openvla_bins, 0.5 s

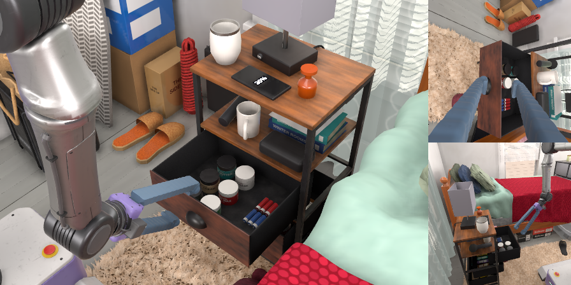R -85 146 1219, 34 2 94, 51 -84 -16, 71. Camera 1102, -4 -74 -67

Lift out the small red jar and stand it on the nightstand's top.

145 101 129 83 86 157 100
